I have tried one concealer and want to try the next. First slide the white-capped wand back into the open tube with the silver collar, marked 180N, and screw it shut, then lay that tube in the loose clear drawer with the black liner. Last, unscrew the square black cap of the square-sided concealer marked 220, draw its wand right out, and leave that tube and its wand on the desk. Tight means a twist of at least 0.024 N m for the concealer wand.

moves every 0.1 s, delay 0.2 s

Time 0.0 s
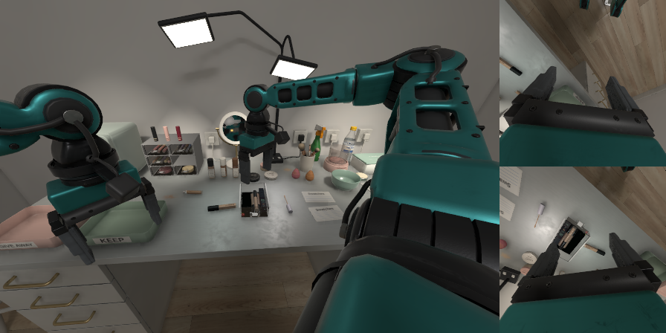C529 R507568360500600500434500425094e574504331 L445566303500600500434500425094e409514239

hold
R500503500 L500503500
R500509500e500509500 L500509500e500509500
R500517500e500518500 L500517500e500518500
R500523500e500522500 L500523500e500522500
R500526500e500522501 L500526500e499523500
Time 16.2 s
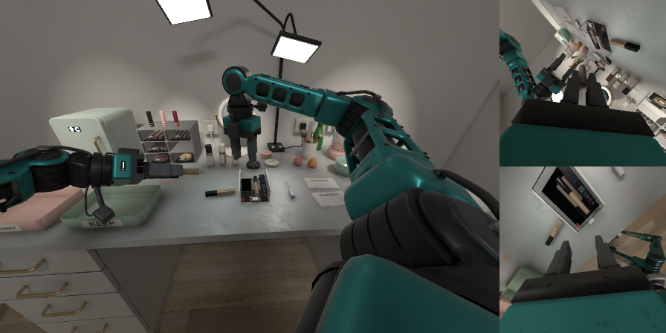C529 R503561370506600504588497453046e566525342 L457555343576534555436554555017e406529240

R548529526498479501500
R547530525498479502500
R544530523498481502500
R539528521499483501500
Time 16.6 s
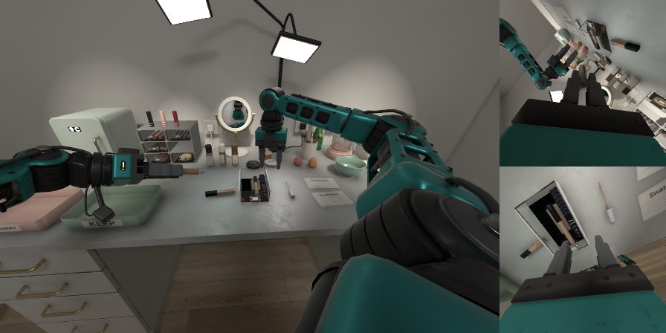C529 R524574381502600501599498483046e580532335 L457555343576534555436554555017e407529240

R530523517500486501500
R521517511500490501500
R513512507500494500500
R506506503500497500500
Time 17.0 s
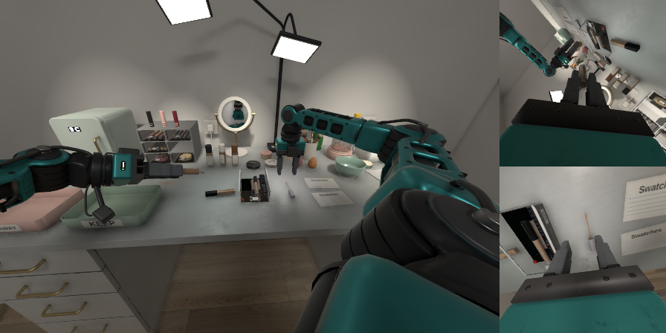C529 R537584388500600500600500503046e584534332 L457555343576534555436554555017e406529240

R502502501
hold
hold
R500506492500500500495
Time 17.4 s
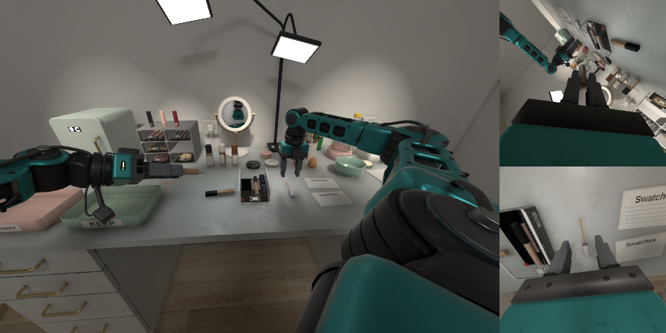C529 R540586390500600500600500507046e585535331 L457555343576534555436554555017e406529240

R501513484
R503517478500500500495
R503520475500499500495
R503522478e512508486
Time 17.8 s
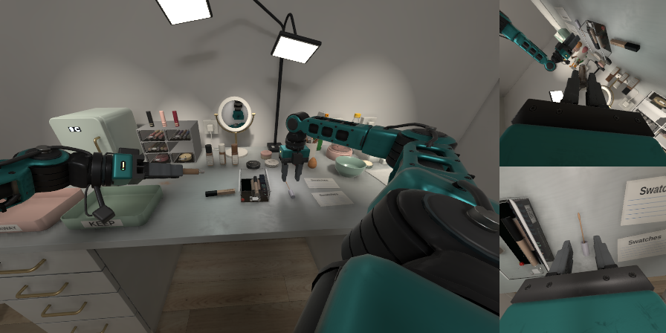C529 R540590385500600500600500507040e587536329 L457555343576534555436554555017e406529240

R502521483500500500494
R501517491
R501513496
R500507499
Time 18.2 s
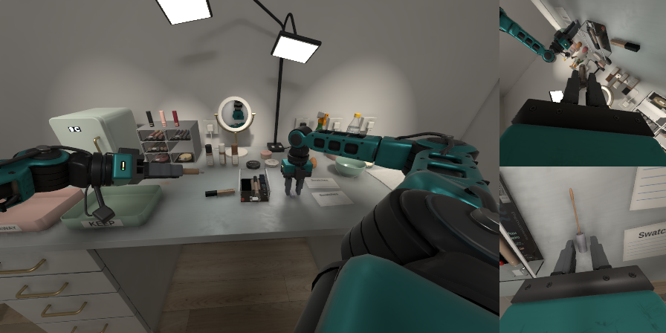C529 R541600376500600500600500507030e593538324 L457555343576534555436554555017e407529240

hold
R500502500
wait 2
R500500500
R500499500500500500495
hold
R500499500
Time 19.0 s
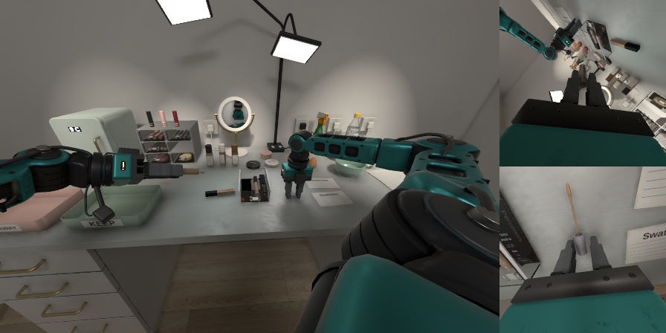C529 R542602376500600500600500507030e593538324 L457555343576534555436554555017e407529240

R500499500500500500495
hold
R500500500500500500495
hold
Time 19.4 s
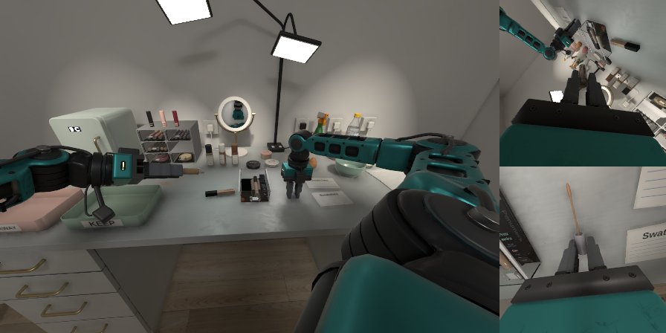C529 R542601376500600500600500507020e593538323 L457555343576534555436554555017e407529240

R500500500500500500495
hold
R500500500500500500495
R500498500
R498488498
R496477496500502500504
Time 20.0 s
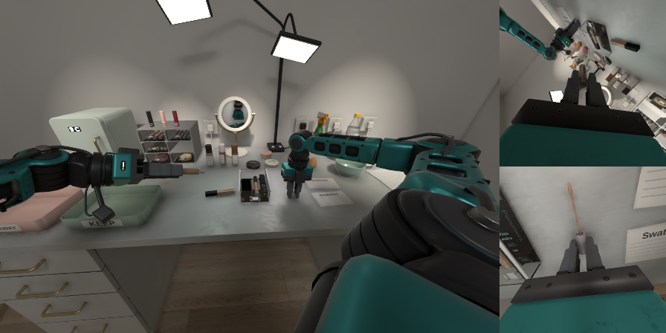C529 R542601376500600500600500507017e593538323 L457555343576534555436554555017e407529240

R494473496499514501500
R491475497498528502500
R488479498497537502500
R486482498496542502500
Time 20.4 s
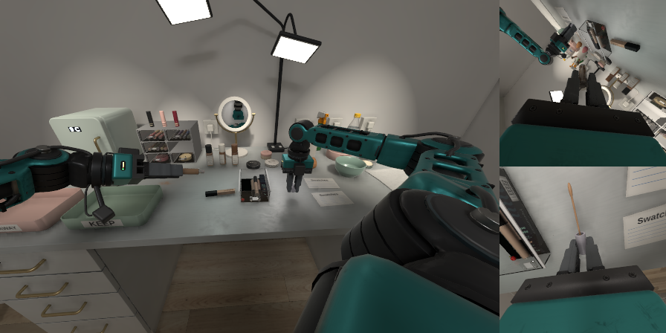C529 R539590374498600499599502486017e593538324 L457555343576534555436554555017e406529240

R485486499496544501500
R486489499496544501500
R486490499495544501500
R486491500494544501500
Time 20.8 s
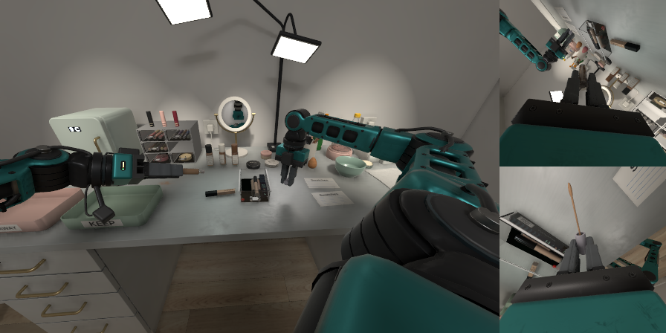C529 R533584374494600496570501428017e590536327 L457555343576534555436554555017e407529240

R484493500494544500500
R484494499494544500500
R485494499493544500500
R485494500492544499500
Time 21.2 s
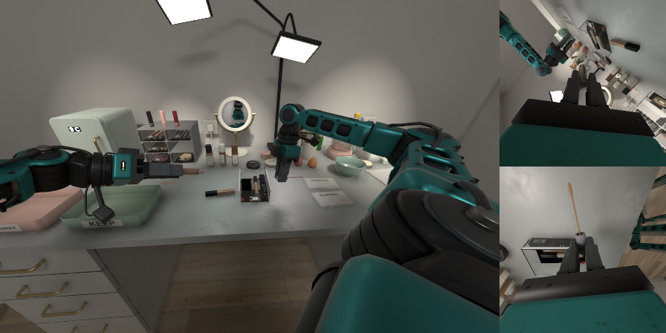C529 R527580373490599493518495402017e588535329 L457555343576534555436554555017e407529240

R484495500492543499500
R484496499492543498500
R484495499491544498500
R483495499491544498500
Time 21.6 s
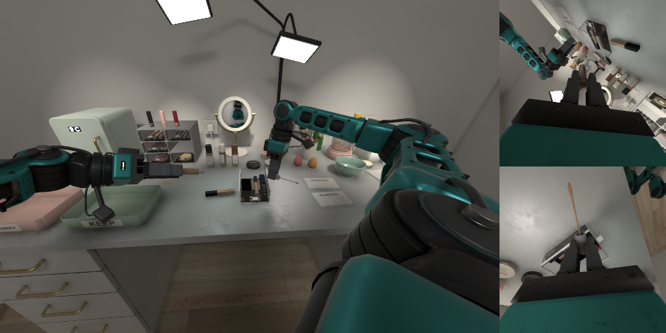C529 R519578373485598489446483417017e583534333 L457555343576534555436554555017e406529240

R482496499490543497500
R482497499489543497500
R482497498489543497500e492494505 Le501500500
R482496497489543497500
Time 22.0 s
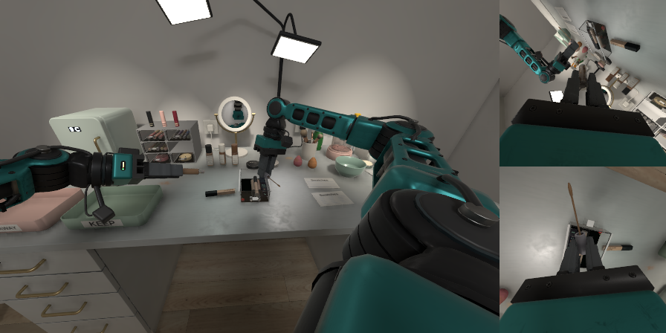C529 R511576373481597485407477472017e579533336 L457555343576534555436554555017e407529240

R481496497489543496500
R480497496488542495500
R478496495487542495500
R477495494487541496500
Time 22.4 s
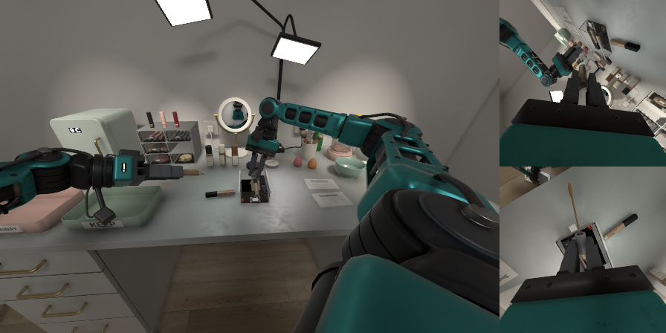C529 R503575371476596483409484538017e575532338 L457556343576534555436554555017e406530240

R476494492489533496500e489492505 Le501500500
R476493490492524497500
R479491490496513499500
R485494490
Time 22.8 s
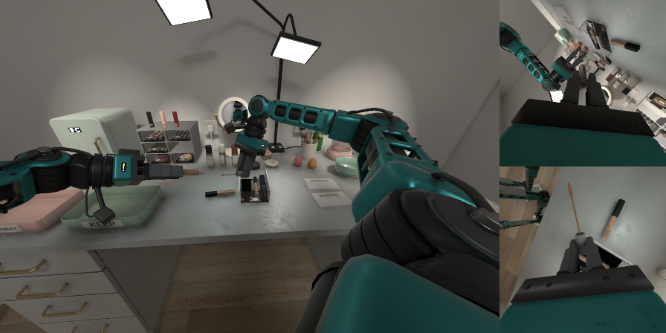C529 R492572368472594480439498579017e570529341 L457555343576534555436554555017e407529240

R491497493500501500500
R496499497
hold
hold
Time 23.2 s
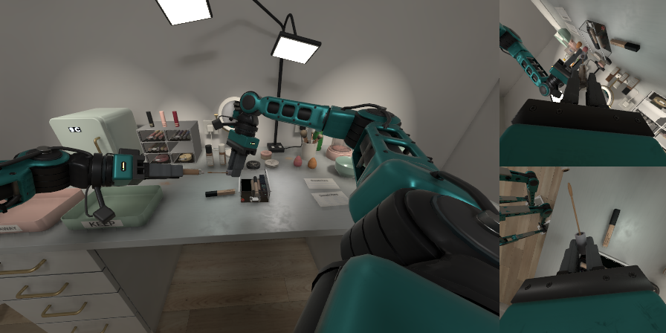C529 R487570365472594480442500581017e568528342 L457555343576534555436554555017e406529240

R497498498
R494497495
R490495493
R488494491
R485493489
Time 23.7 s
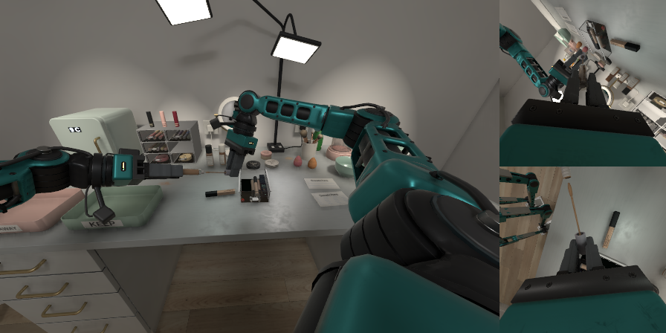C529 R486570363472594480442500581017e566528342 L457555343576534555436554555017e406529240

R483493488
R482492487
R483492488e488492503
R485493489e489490502
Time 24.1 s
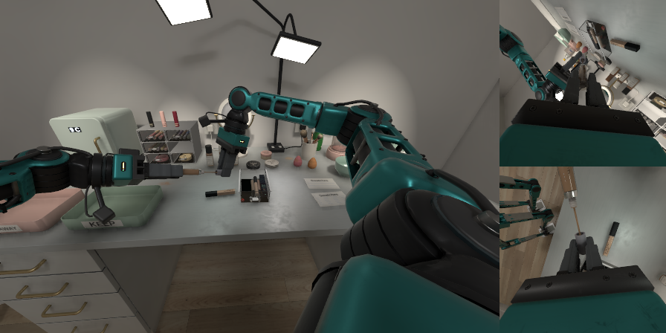C529 R479567359472594480442500581017e562526344 L457555343576534555436554555017e406529240

R487494491e490493502
R491496493e492497502
R493497495 L500500500502501501500
L500500500511505508500
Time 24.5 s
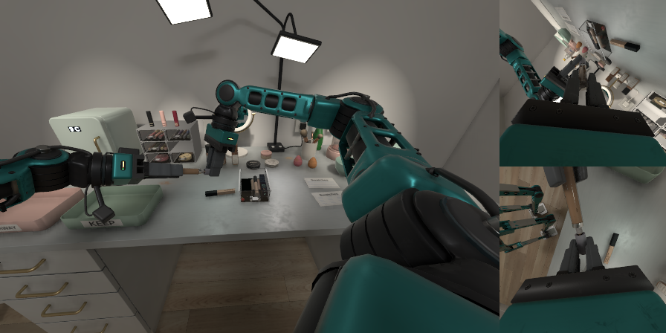C529 R472563354472594480442500581017e558522345 L457555343576534555436554555017e407529240

L501500500522510516500
L502501501533515523500
R499500499 L502501501540518529500
L502501501543519531500
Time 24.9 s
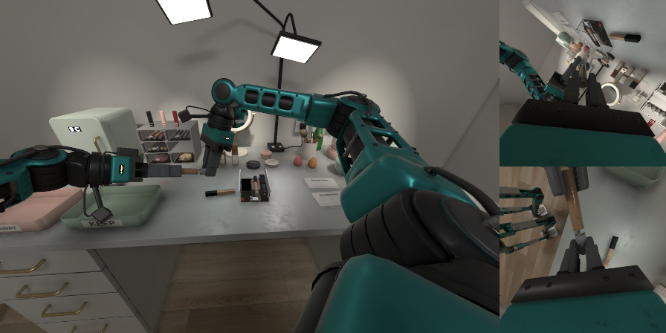C529 R471563353472594480442500581017e557522345 L456554343576534555436528572018e406532240

L502500500544520532500
L502500500544520532500
L502500501545520531500
L502501501545520531500
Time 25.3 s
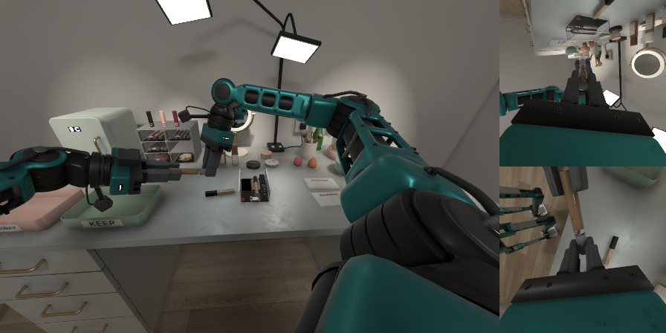C529 R471563353472594480442500581017e557522345 L456554343576535555465451580018e406537240

L502501500544520531500
R499499499 L502500500544520532500
L502500500544520532500
L502501501544520531500
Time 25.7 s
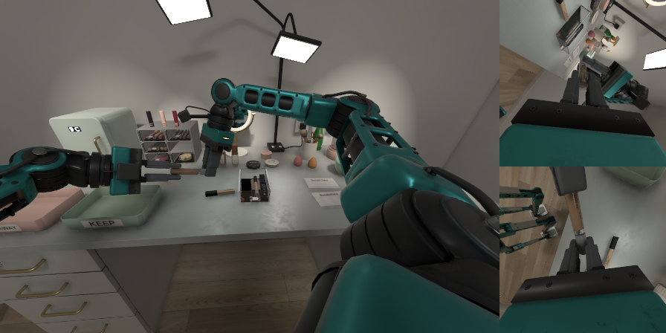C529 R471563353472594480442500581017e557522345 L456554343576534555519407532018e407543240

L502501501544520531500
L502501500544520531500
L502501500544520531500
L502501501544520532500
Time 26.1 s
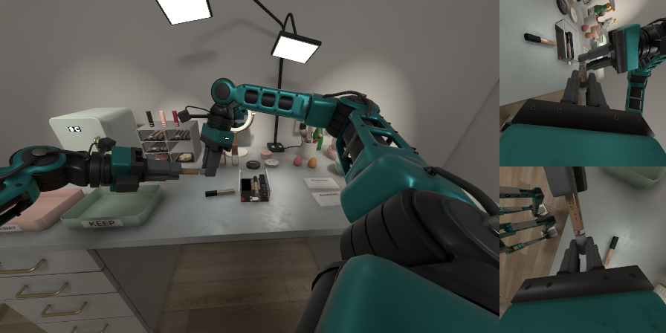C529 R471563353472594480442500581017e557522345 L456554343576534555560430461018e408548240

L502501501544520532500
R498499499 L502501500544520531500
L502501500543519530500
L502501501537517526500
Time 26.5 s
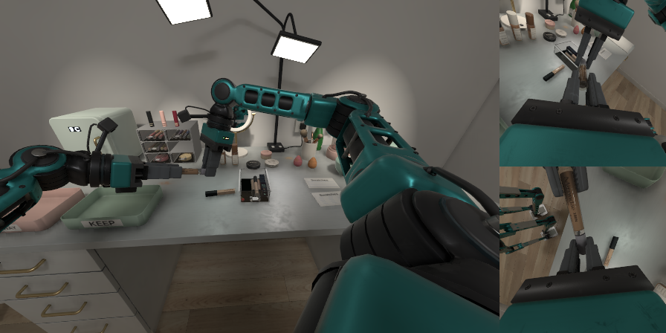C529 R471563353472594481442500581017e557522345 L457554343576534555557503418018e410552241

L502501501528513520500
L502501501516507512500
hold
hold
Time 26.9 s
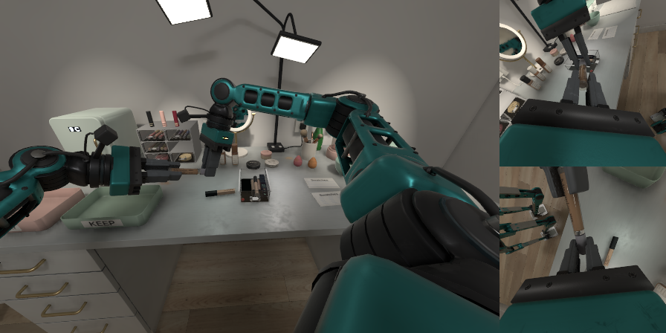C529 R471563353472594481442500581017e557522345 L456554343576534555529558424017e411554241

L502501501500500500505
hold
hold
hold
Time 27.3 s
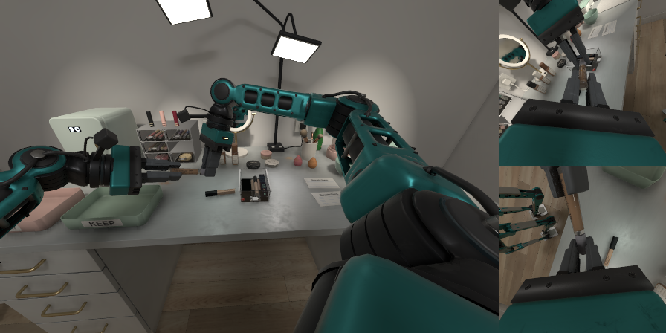C529 R471562353472594480442500581017e557522345 L457554343576534555527560425022e412554242

L500500500499499498500
L500500500490495492500
L499500500478491485500
L500500500468486477500
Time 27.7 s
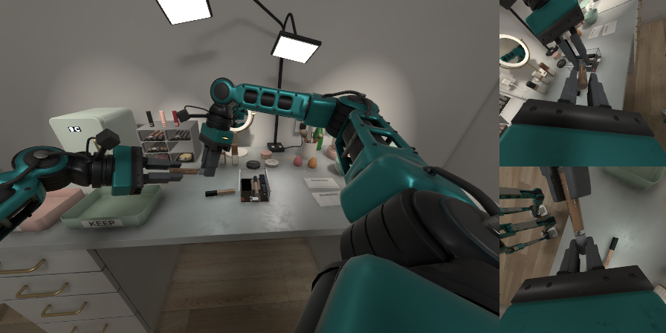C529 R471562353472594480442500581017e557522345 L457555343576534555530557424023e411554241

L501500500461482472500
L500500499458481470500
L500500499457481469500e494489497
L499500500457481469500
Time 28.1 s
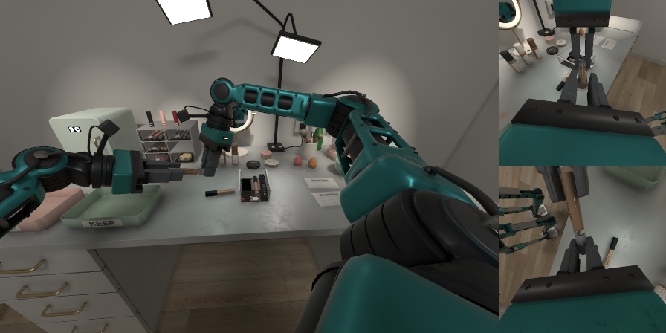C529 R471562353472594480442500581017e557522345 L457555343576534555556508417023e410552241

L499500500458481469500
L500500500458481469500
L500500500457481470500
L500499500457481470500
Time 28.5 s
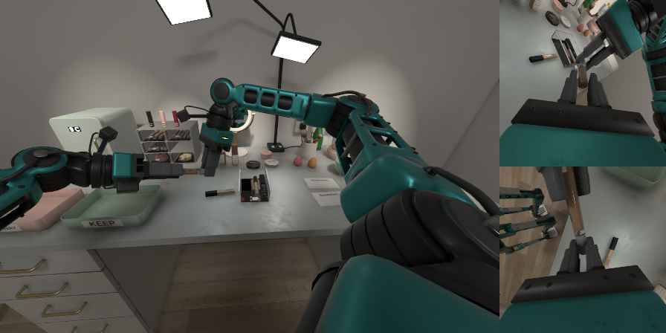C529 R471562353472594480442500581017e557522345 L457555343576534555558428463023e408547240

L500500500457481469500
L500500500457481469500
L500500500458481470500
L500500500458481470500
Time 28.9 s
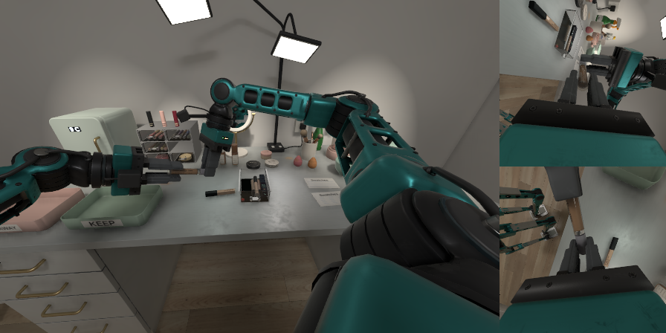C529 R471562353472594480442500581017e557522345 L457555343577534555518407533023e407542240

L500500500457481469500
L500500500457481469500
L500500500458481470500
L500500500457481470500
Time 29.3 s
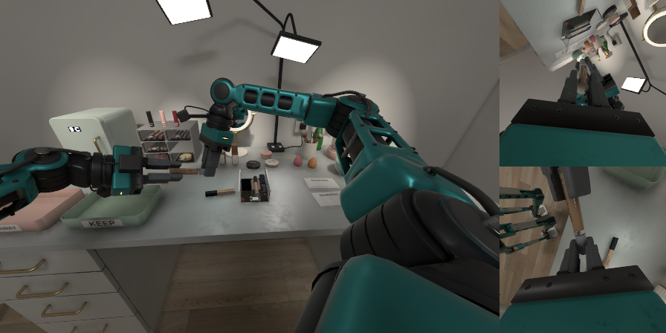C529 R471562353472594480442500581017e557522345 L457555343576534555465451580023e406537240

L500500500458482470500
L500500500465484474500
L500500500473488481497
L500500500485494490500
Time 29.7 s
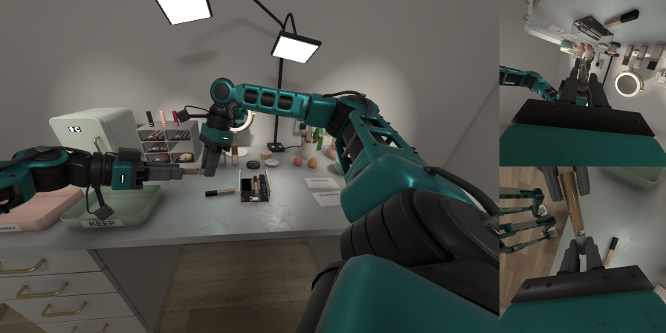C529 R471562353472594480442500581017e557522345 L457555343576534555436526573023e406532240

hold
L500501500500500499497
L500500500
L500500499500500500497
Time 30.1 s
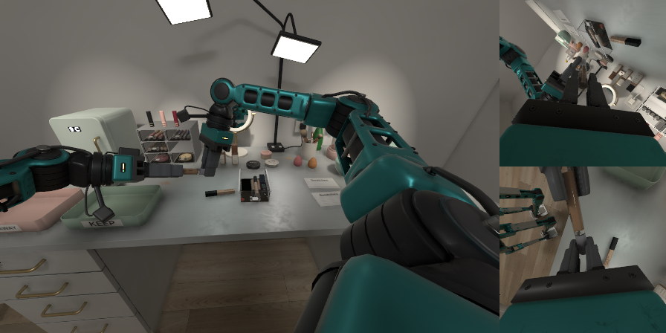C529 R471562353472594480442500581017e557522345 L457555343576534555436547560018e406530240

hold
hold
L500500500502501502500
L500500500511505508500
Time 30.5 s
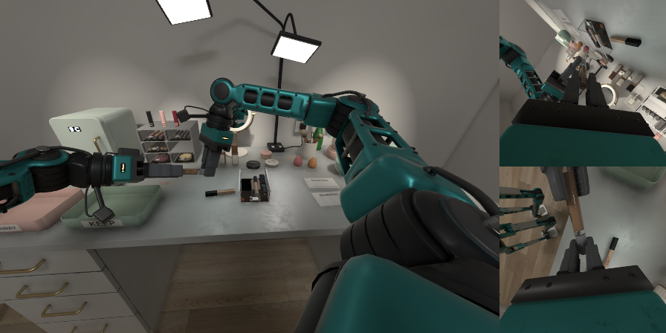C529 R471562353472594480442500581017e557522345 L457555343576534555436547560018e406530240

L500500500522510515500
L500500500532514523500
L500500500539517528500
L500500500542519530500
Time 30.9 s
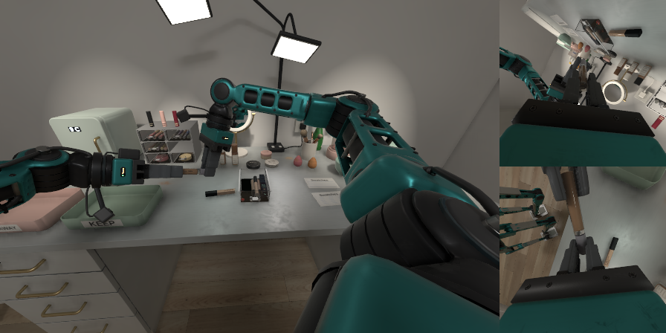C529 R471562353472594480442500581017e557522345 L457555343576534555436528572017e406532240

L500500500542519531500
L500500499542519531500
L500500499543519530500
L500500500543520530500
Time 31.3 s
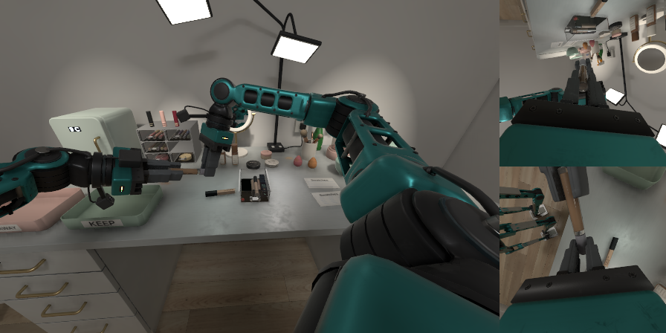C529 R471562353472594480442500581017e557522345 L457555343576535555469445578017e406539240

L500500500543519531500
L500500500543519530500
L500500499542519530500
L500500500542519530500
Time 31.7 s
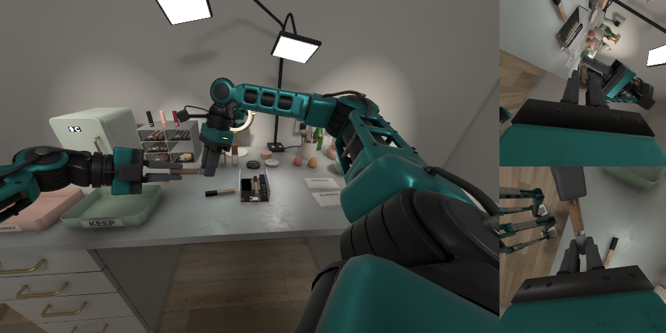C529 R471562353472594480441500581017e556522345 L457555343576534555523406527017e407544240

L500500499543520530500
R500500500 L500500500543520530500
L500500499543519531500
L500499499543519530500
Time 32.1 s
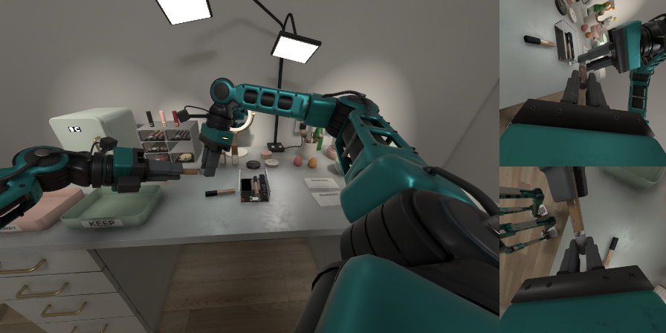C529 R471562353472594480442500581017e556522345 L457555343576534555560432458017e409549241

L499499500542519530500
L499500500542519530500
R500500500 L500500499542519530500
L500500500536517525500
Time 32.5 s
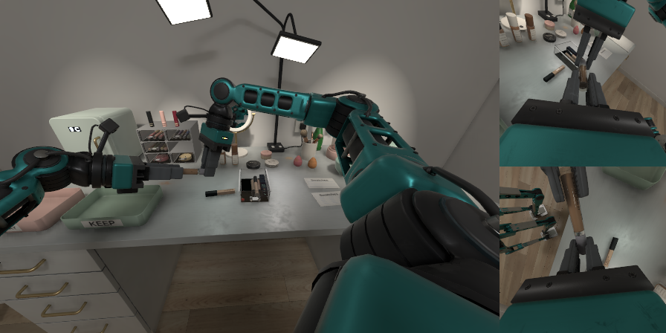C529 R471562353472594481442499581017e557522345 L457555343576535555557504418017e411552241

L501499500528513519500
L501499500516507511500
hold
hold
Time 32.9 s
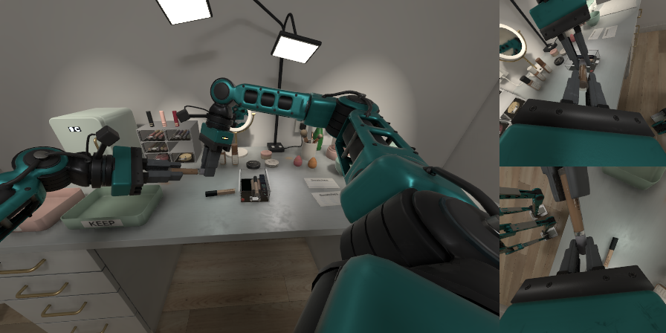C529 R471562353472594481442499581017e557522345 L457555343576534555528559424017e412555242

R500500500499500499500 L500500500500500500513
hold
hold
hold
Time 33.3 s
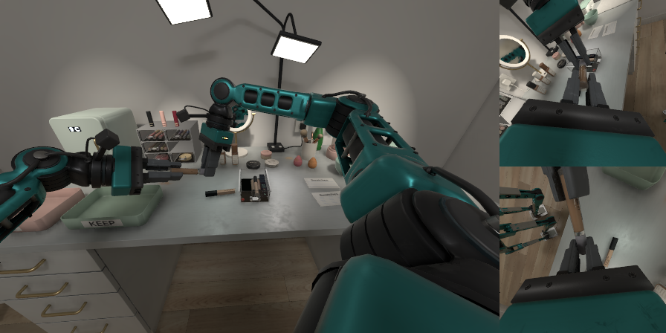C529 R471562353472594480442500581017e556522345 L457555343576534555527560425017e412554242

R501501501
R508504505
R516507511
R523509519501498501500
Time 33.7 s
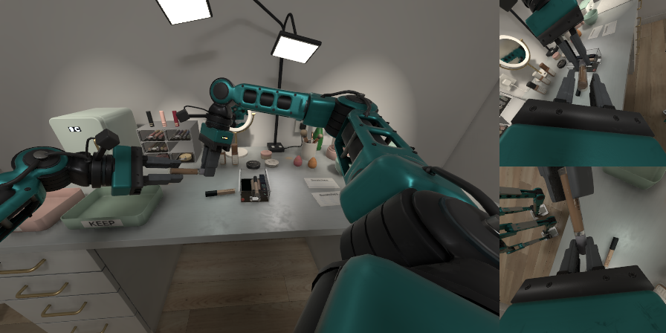C529 R471563353472594480442500581017e557522345 L457555343576534555527560425030e412554242

R528511527503494501500
R530511536507486500500
R529509543511479500500
R526508548513474500500
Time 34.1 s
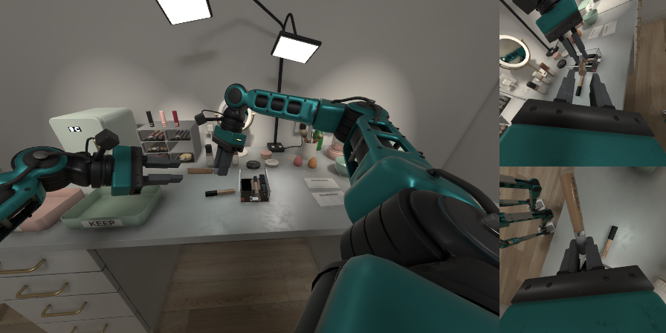C529 R482567363473594481436497577017e564526343 L457555343576534555527560425030e412554242

R523509551514470500500
R520512551515467499500e488497504
R516515549515467498500
R512520540513471498500
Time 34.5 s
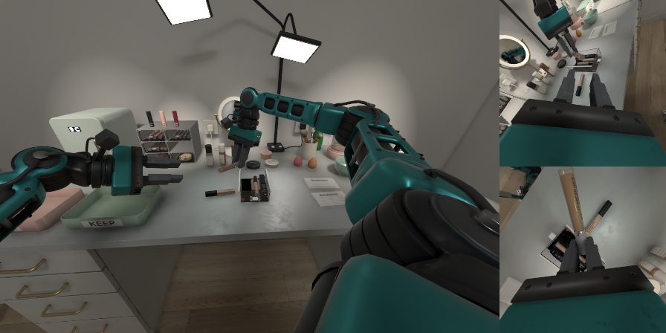C529 R493571384479597489411485542017e561527344 L457555343576534555527560425030e412554242

R507525529510477498500
R504522517506486498500
R501517507503494499500 L500500499
R500510503
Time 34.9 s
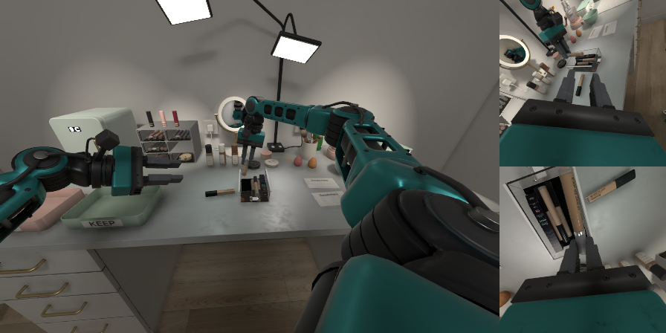C529 R498581400484599498401484502017e556528346 L457555343576534555527560425030e412555242

R500505501
R499501500
hold
hold
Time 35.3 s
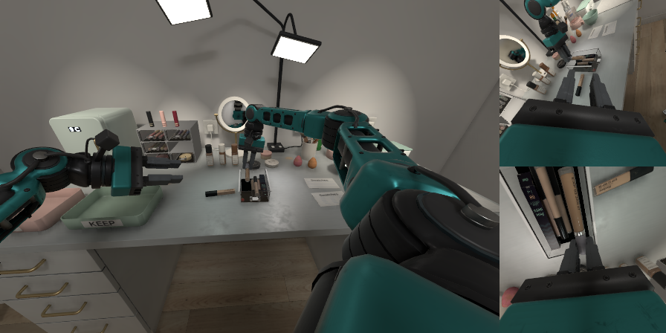C529 R498585401485599500401485499017e556529346 L457555343576534555527560425030e412555241

hold
R499506500500498500500
R498512500
R499517501500499500500
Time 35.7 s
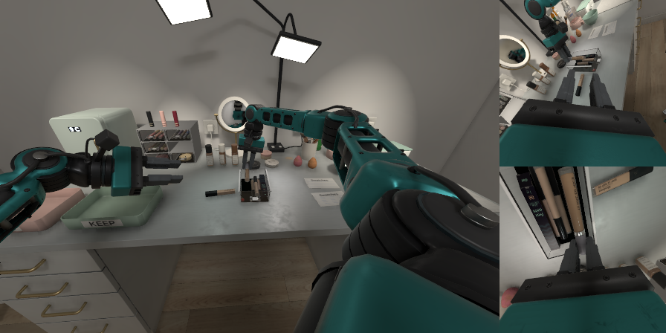C529 R498586401484599499401484498017e555530346 L457555343576534555527560425030e412555242

R499519502
R499518502
R499517502
R500515501
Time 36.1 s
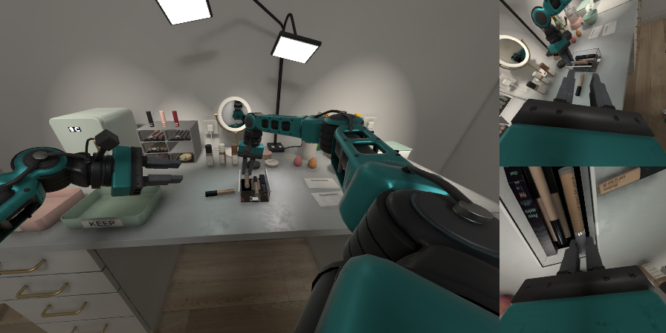C529 R497593402485599499401485497017e554532347 L457555343576534555527560425030e412555241

R499512502
R499509501
R499506501
hold
